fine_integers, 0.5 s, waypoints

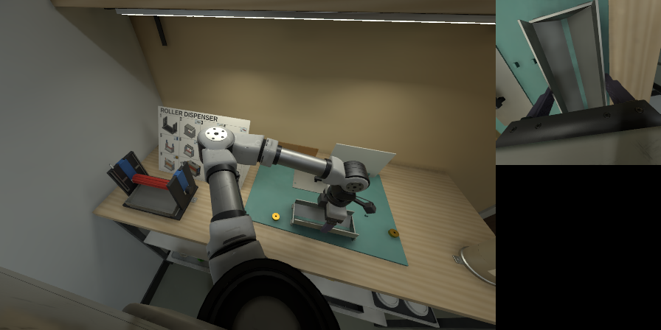R 581 -177 53, 0 0 -100, -100 1 0, 87. Base. Head 14 46. Camera 248 19 606, 67 17 -72, 24 -97 0
58089,-17723,5266,-22060,22364,23,8667,0,0,0,2434,8041

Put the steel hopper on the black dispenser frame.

58082,-17730,7877,-22060,22366,22,7654,-21,4,0,2431,8041
